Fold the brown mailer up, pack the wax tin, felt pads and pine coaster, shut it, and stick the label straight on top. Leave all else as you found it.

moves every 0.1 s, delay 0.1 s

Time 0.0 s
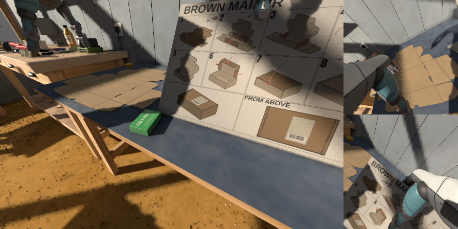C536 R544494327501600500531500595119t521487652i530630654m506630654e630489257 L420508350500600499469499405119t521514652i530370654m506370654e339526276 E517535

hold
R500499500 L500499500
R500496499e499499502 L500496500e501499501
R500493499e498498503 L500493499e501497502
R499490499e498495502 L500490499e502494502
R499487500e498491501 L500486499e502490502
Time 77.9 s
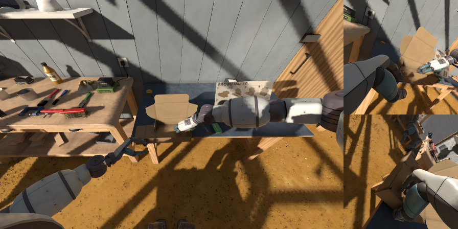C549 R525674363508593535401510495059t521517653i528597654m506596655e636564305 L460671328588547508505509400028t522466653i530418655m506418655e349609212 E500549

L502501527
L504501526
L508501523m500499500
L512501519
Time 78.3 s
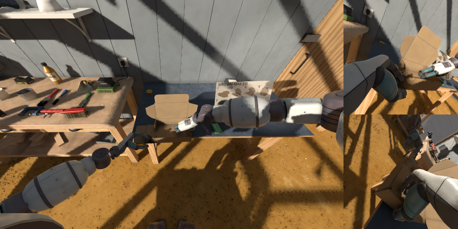C549 R525674362508593535401510495059t521517653i528597654m506596655e636564305 L461671338588547508504508400028t522466653i530418655m506419654e350610222 E500549

L517501512
L521501506
L523501501
L524501498
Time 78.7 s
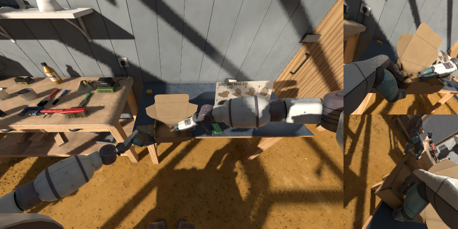C549 R525674362508593535401510495059t521517653i528597654m506596655e636564305 L469671342588547508505508400028t522466653i529418655m506418654e351610232 E500549

L524501498e504502514
L524501499e506504514
L526501500i501500499e506503518
L525501501e506502520
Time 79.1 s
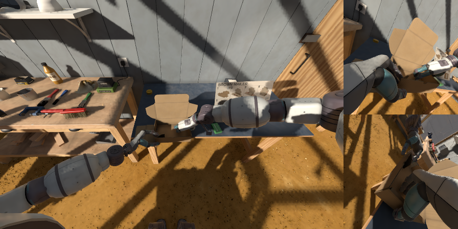C549 R525674363508593535401510495059t521517653i528597654m506596655e636564305 L479671341588547508505509400028t522466653i530417655m506418654e352611239 E500549

L515501502i501501499e504501513
L502501502i500501500e500499503
L483499500e494495488
L467498498e489493474
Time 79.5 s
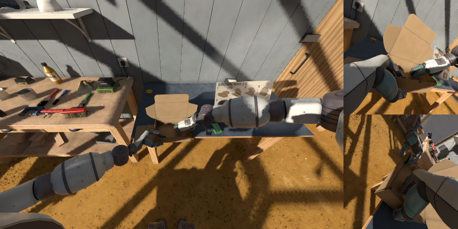C549 R525674363507593535401510495059t521518653i528597654m506596655e635564305 L483671341588547508504508400028t522466653i530417654m506418654e354612244 E500549

L459497496e489494465
L461498496500499499500t500502500i499499500m500498500
L464498496501496499500t500506500i499495500m500494500
R505514502 L467500495502493499500i500494500
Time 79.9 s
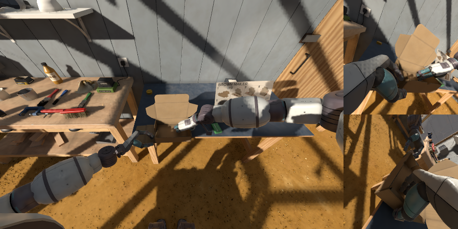C549 R525674363507593535401510495059t521517653i528597654m506596655e636564305 L467669339588547509506509401030t522467653i530417654m506417654e349609231 E500549

L471501494503491499500
L474502492503489498500
L475503491503486498500t500501500
L475505490504484498500
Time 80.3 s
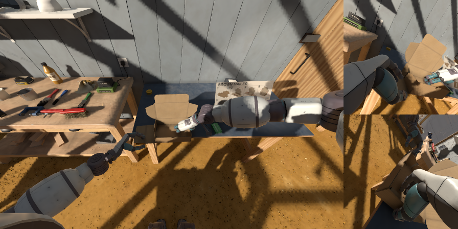C549 R525674363507593535401510495059t521518653i528597654m506596655e636563305 L454669336586545523520513403040t522472653i530412654m506412654e352613211 E500549

L472506490504485498500
L469508490503487498500e546527442
L463510493502491498500e541521454
L457514494e532515466
